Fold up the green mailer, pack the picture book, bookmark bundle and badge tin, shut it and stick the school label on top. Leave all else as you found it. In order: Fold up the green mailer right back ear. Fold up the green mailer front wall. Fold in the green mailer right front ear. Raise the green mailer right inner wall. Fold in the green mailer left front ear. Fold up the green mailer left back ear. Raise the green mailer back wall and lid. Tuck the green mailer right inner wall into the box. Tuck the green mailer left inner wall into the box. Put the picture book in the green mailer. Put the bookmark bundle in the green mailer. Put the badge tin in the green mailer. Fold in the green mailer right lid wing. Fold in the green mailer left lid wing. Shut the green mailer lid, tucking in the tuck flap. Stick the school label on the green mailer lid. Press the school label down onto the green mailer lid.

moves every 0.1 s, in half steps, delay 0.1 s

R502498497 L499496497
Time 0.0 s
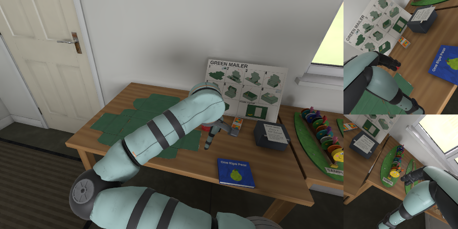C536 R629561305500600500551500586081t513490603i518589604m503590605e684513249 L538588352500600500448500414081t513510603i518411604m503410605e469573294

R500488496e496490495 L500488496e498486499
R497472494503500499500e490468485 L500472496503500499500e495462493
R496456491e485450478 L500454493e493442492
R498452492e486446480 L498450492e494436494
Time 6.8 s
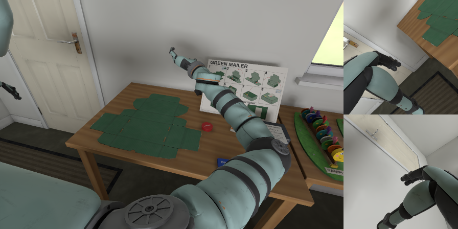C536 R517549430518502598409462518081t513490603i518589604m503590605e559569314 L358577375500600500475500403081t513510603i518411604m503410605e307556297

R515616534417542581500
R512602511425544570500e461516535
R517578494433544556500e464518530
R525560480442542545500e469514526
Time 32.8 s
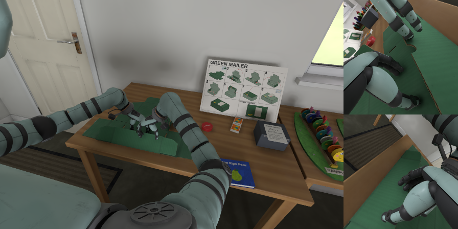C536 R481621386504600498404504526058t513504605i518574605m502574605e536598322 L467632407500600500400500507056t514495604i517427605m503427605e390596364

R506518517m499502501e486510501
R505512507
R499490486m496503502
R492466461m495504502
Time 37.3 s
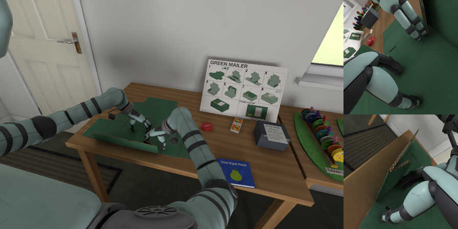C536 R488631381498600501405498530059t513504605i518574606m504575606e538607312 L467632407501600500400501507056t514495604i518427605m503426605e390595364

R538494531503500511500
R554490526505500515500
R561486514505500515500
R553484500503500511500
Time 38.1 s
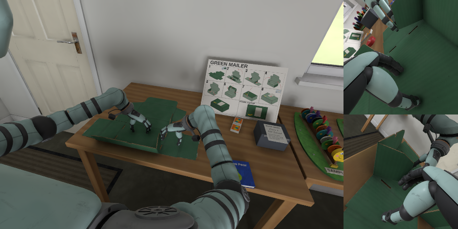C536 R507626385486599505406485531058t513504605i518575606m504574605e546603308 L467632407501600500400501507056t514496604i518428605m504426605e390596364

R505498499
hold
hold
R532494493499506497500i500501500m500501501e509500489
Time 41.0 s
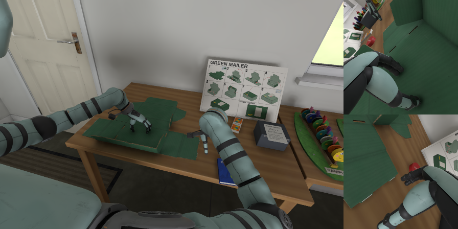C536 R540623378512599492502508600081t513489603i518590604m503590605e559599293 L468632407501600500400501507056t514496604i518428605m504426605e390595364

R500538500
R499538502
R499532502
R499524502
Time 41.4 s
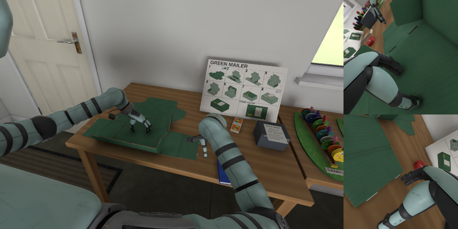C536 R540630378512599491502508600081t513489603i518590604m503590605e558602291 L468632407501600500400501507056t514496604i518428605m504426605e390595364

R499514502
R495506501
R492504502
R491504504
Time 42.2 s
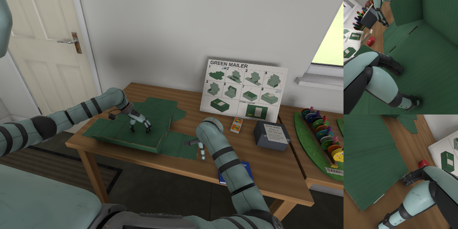C536 R539632378512599492504507600081t513489603i515588604m502590605e557604291 L468632407501600500400501507056t514496604i517428605m503427605e390596364

R494478503500500521500
R491472504500500528500
R488468505501500531500i507502500
R481464505501498531500
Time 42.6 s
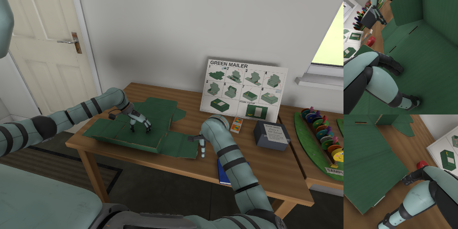C536 R538629379498600492504508600081t513489603i513588604m504590606e558602291 L468632407501600500400501507056t514496604i517428605m504427605e390596364

R474462508499498530500i509503500
R467466509500498525500i510503500
R462470510500498521500i511503499
R456476512500496516500e489504519
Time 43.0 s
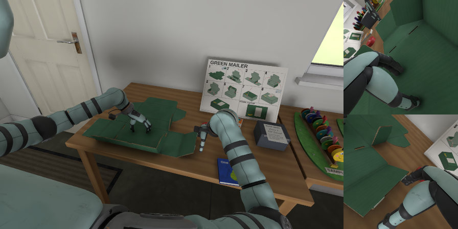C536 R535620379477597494505508600081t513489603i513588604m503590606e559600292 L468632407501600500400501507056t514496604i517428605m503427605e390596364

R454482513498496512500e487506523
R458492513496496511500i508502499m500500499
R469498510497496510500
R486502504496498507500i503501500
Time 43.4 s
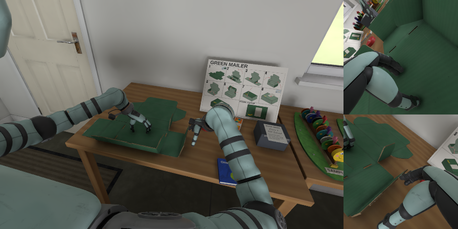C536 R526615382468595495504507600081t513489603i522590604m504590606e557601295 L467632407501600500400501506056t514496604i517428605m504426605e390596364

R504504498497500505500i500501500
R527514493500500507500i498500500
R545522489504498509500i496499500
R554532487505498507500i496499501
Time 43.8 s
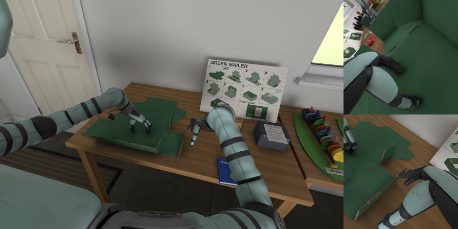C536 R527616381463593496504506600081t513489603i525591603m504590605e557602293 L467632407501600500400501507056t514496604i517428605m504426605e390596364

R551540488504500509500i496499500
R538552490506500510500
R526558492507500511500i498499500e476538477
R512540495i499499500
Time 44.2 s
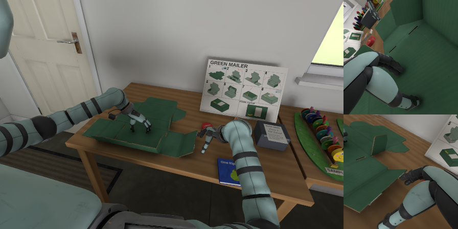C536 R538624379456590500503501600081t513489603i519589604m504590605e557607285 L468632407501600500400501507056t514496604i517428605m504426605e390596364

R502514501i499499501
hold
hold
R500510500499500495500
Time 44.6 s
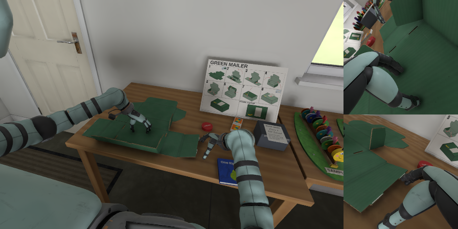C536 R540630378453588502503499600081t513489603i517589604m504590605e555610284 L468632407501600500400501507056t514496604i517428605m504426605e390596364

R500518500499500490500
R491512504499500502500
R484502507500500516500
R488492505501500519500m499500501
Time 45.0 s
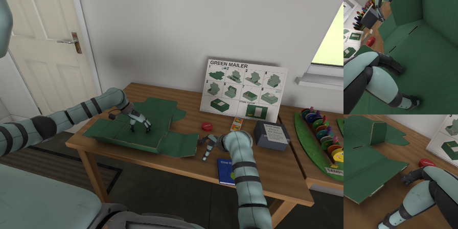C536 R539632378455589502503500600081t513489603i517589604m504590605e554611284 L468632407501600500400501507056t514496604i517428605m504426605e390596364

R492484502501500519500
R496478502502500524500
R494480503502500529500
R477492508504500521500
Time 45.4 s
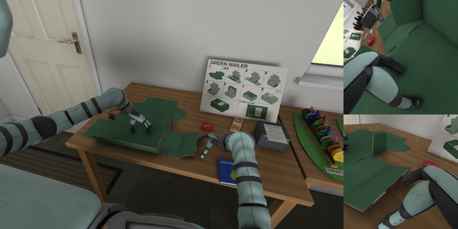C536 R537629379441581503503499600081t513489603i517589604m503590606e553611284 L468632407501600500400501507056t514496604i517428605m504426605e390596364

R462506510508500507500
R452514512509500492500
R452514512511500481500i501500500e470528499
R456508509514504476500
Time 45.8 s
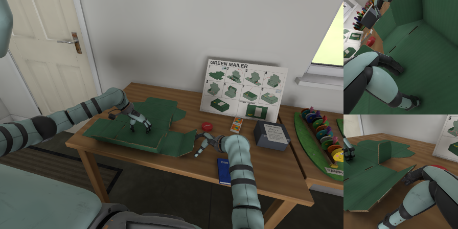C536 R530629380436576507503494600081t513489603i517589604m503590606e550615284 L468632407501600500400501507056t514496604i517428605m504426605e390596364

R463504509517508475500i501501500
R471494506524510482500
R477486503532512488500
R475480504530516492500
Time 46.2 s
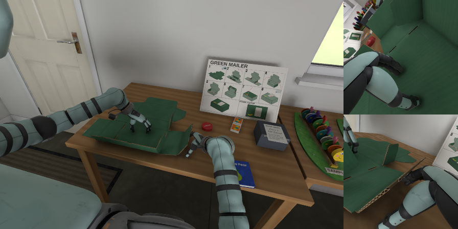C536 R523630382450584521507480598081t513489603i517589604m503590606e543621281 L468632407501600500400501507056t514496604i517428605m504426605e390596364

R471476506523520492500
R470470513510530490500i502501500e433532508
R470464515502538488500e420530528
R474462513499540481500i502502500
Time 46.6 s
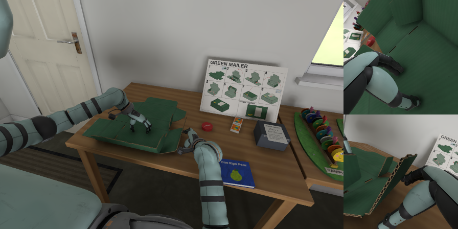C536 R518625384462582542521463590081t513489603i517588604m503590606e531629278 L468632407501600500400501507056t514496604i517428605m504426605e390596364

R479466509498538476500e441512535
R476466509500530472500i502501500e466502536
R468468512500522468500i500501500e481496537
R462472515502512469500t503501501e486492536
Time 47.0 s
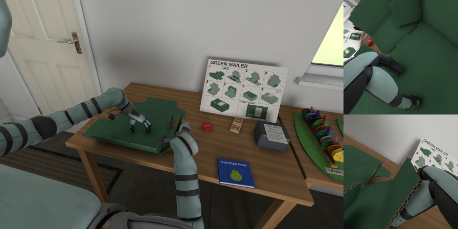C536 R513617387492586550538456581081t511489603i519589604m503590606e518631287 L468632407501600500400501507056t514496604i517428605m504426605e390596364

R460478518502502471500i499500500e489492531
R457484519504486477500t504501501e509490521
R460490518507476483500e528488511
R477494512505482491500
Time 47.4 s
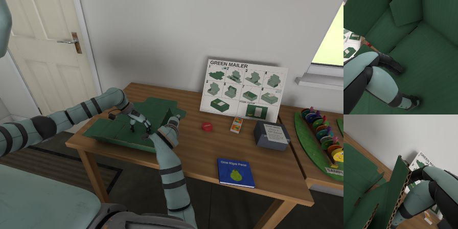C536 R505612390507585552528448581081t512489603i518589604m503590606e517630291 L467632407501600500400501507056t514496604i517428605m504426605e390595364

R493500505
Rt503501501
hold
hold
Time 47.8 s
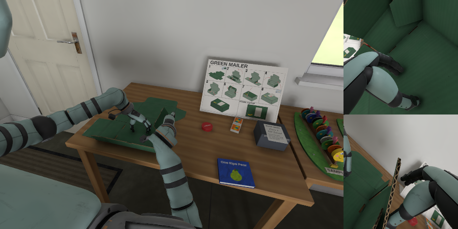C536 R502612391506583555519445581081t513489603i518589604m503590606e520629292 L468632407501600500400501507056t514496604i517428605m504426605e390596364

R524484498489492507500t501503501i500498501m500497500
R550466494479482513500t499508502i500495501
R550458494474474508500t499523503i499486503m500491500
R542458494474470501500t500528502i499482503m500490500
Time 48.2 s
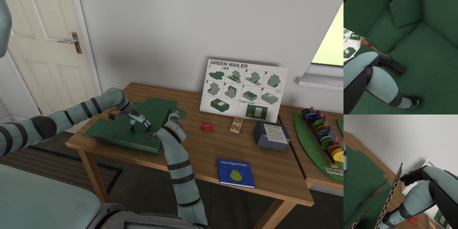C536 R509607390497589546514455588079t513495605i518585605m503587606e528624296 L467632407501600500400501507056t514496604i517427605m504426605e390596364

R532456497472464493500t501537498i499477502m500486500 L495518501t498500500i500498500
R521456500472458489500t501527495i500481499m500489499 L493510500t498501500i500497500m500499500
R508460502474454485500t499491498i501499497m500491499 L484490500t498503500i500495500m500497500
R493464505477452487500t499491500i501497498m500485500 L471464498t498504500i500495500
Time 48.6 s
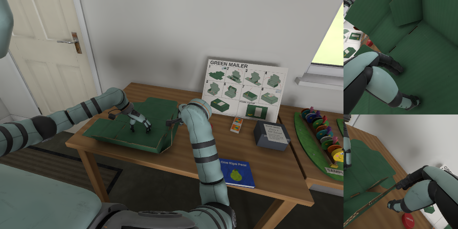C536 R515600389493596527490472595026t514529605i517562608m503574605e538614304 L467632407500600500400500507056t514495604i517427605m504425605e389596364

R474470506483450490500t499485501i501504499m500493501 L456432493m500498501
R457480507485448489500t500493500i500502500m500497500 L441418490i500499500
R439490514489448491500t500490500i500508500m500508500 L430426481498500499500
R429498519492448493500t500498500i500501500m500501500 L425444471498502496500t500499500i500501500m500501500
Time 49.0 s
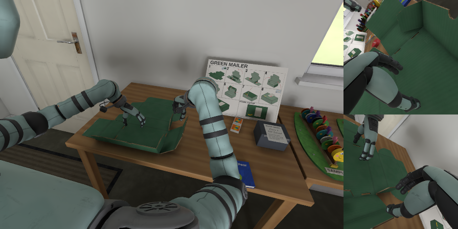C536 R511594390496599511452488587035t513516605i518564606m503564606e543601314 L459621406500600501400500506064t513499604i518422605m504422605e379592366

R425500522494446494500t500495500i500504500m500505500e453474554 L418466458498504496500
R425502522493446496500t500498500i500501500m500501500e444474553 L413482446498504496500i500502500m500502500
R425510519493454496500t500492500i500508500m500507500e443478548 L410488439499504495500m500501500
R426520517496464495500m500506500e440488540 L408492436499504495500t500498500
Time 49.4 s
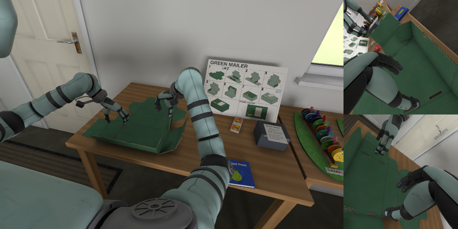C536 R495595395497600503421496561046t513510605i518568606m503569606e534594325 L442612398503600500400503509062t513498604i518423605m504423605e360591362

R428538517498476496500 L409494434496504495500t500499500i500501500m500501500
R431554516498488499500 L410494435496504495500t500498500m499500500
R440568512500496500500 L412494436499504495500i500501500m500501500e418498430
R451580509 L417494439499504495500m500501500
